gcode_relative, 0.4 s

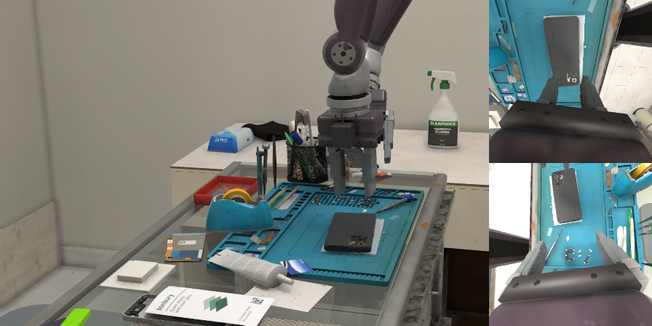R 413 -16 102, -8 59 -80, 99 14 0, 94. L 381 169 97, -6 -5 -100, -99 12 5, 40. Base. Camera 121 1414 486, 33 -91 -26, -94 -33 -3

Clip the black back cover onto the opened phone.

T1 G91 G1 X-0.2 Y0.4 Z0.1
T2 G91 G1 X-4.1 Y58.3 Z38.8 A1.9 B-3.7 C-20.7 S94.0
